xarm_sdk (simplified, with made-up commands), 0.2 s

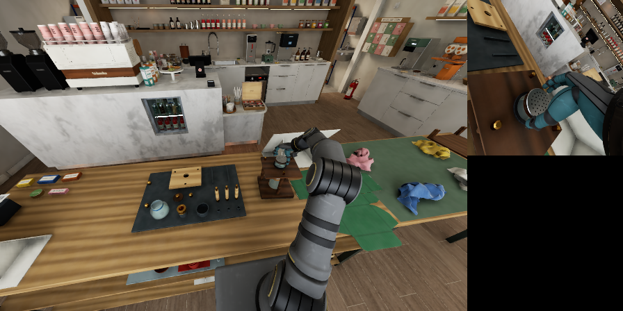R 569 -185 1033, 0 1 -100, 92 38 0, 69, tips 13 -2 104, 20 80 105, 6 79 105. Base. Head -9 41. Camera 23 146 1571, 74 -11 -66, -15 -99 0
arm.set_servo_cartesian([569.2, -185.4, 1033.2, 179.7, -0.5, 112.4])
arm.set_gripper_position(723)
arm.move_thumb(12.7, -1.6, 104.3)
arm.move_index(20.3, 79.7, 105.5)
arm.move_middle(5.7, 79.5, 104.8)
base.move(0.0, 0.0, 0.0)
head.move(-8.6, 41.3)

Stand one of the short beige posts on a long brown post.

arm.set_servo_cartesian([568.7, -182.2, 1048.8, 179.7, -0.5, 112.9])
arm.set_gripper_position(725)
arm.move_thumb(12.7, -2.3, 104.3)
arm.move_index(20.3, 79.9, 105.4)
arm.move_middle(5.6, 79.7, 104.8)
head.move(-8.5, 41.3)
